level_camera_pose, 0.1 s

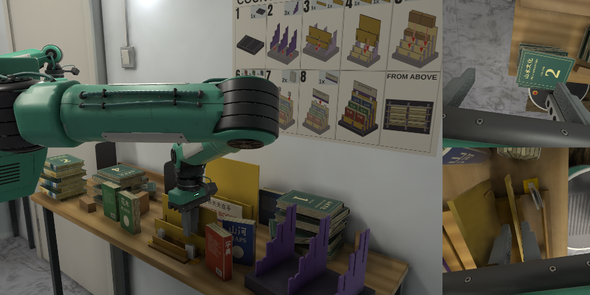R -84 440 883, -1 100 1, -64 0 -77, 15. L -637 187 1415, 1 100 1, 73 0 -69, 110. Base. Camera 1283, 0 24 97, 100 1 0
R479610471499600501436500423015 L341547604501600501573500431110 B500500500

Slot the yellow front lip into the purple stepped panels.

R479611471499600501436500423015
